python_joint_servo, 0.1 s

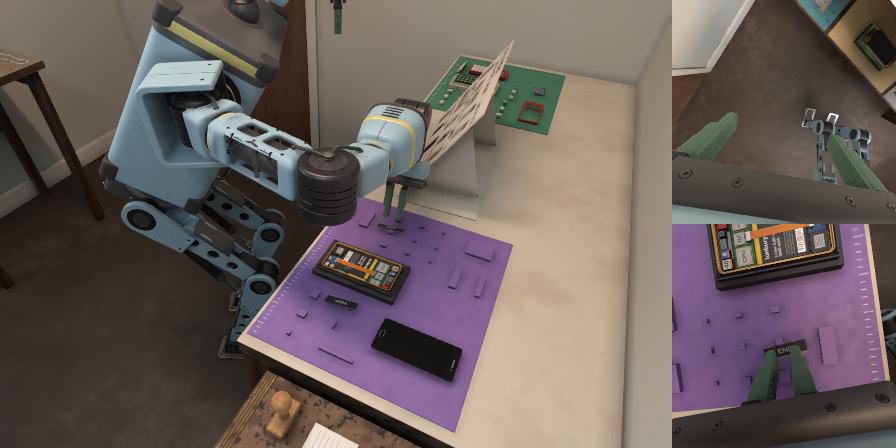R joints 125 48 -97 111 -92 105 -3, 462 -286 44, -12 -32 -94, -92 40 -2, 17. L joints 48 103 7 123 114 -102 35, 346 429 208, 0 0 -100, 0 -100 0, 110. Torso joints 329. Base. Camera 332 -1022 689, 0 74 -68, 100 0 0
right.servo_j([2.182, 0.835, -1.690, 1.940, -1.610, 1.831, -0.058])
right.gripper.move(0.017)
left.servo_j([0.841, 1.798, 0.120, 2.150, 1.982, -1.775, 0.604])
left.gripper.move(0.110)
torso.move(0.329)
base.move(0.000, 0.000, 0.000)

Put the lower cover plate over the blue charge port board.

right.servo_j([2.197, 0.818, -1.721, 1.928, -1.607, 1.809, -0.100])
left.servo_j([0.842, 1.799, 0.120, 2.150, 1.983, -1.775, 0.604])
